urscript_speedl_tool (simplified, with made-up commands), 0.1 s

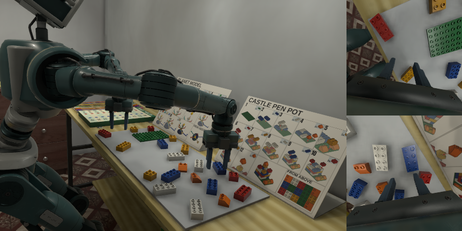R 182 388 826, 0 100 1, 99 0 14, 48. L -211 359 1085, 0 100 0, 100 0 1, 48. Base. Camera 441, 2 26 97, 100 -8 0

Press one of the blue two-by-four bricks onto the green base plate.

right: speedl(in_tool([0.093, 0.060, 0.005, -0.01, -0.01, -0.02]), a=5)
right: rq_move(143)
left: speedl(in_tool([0.000, 0.000, 0.000, 0.00, 0.00, 0.00]), a=5)
left: rq_move(143)
set_base([0.000, 0.000, 0.00])
